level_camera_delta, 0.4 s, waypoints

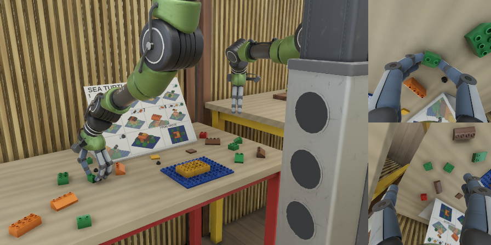R 219 276 1228, 0 100 0, -24 0 -97, 126, tips 0 -75 146, 12 74 147, -12 74 147. L -290 417 888, 0 100 0, -90 -1 43, 31, tips 0 24 147, 12 -18 148, -12 -30 146. Base. Camera 438, 0 27 96, 100 1 0

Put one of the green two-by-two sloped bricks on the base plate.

R500500500500500500500t500500500i500500500m500500500 L509482499500490500485t500490497i500519493m500500500 B500500500
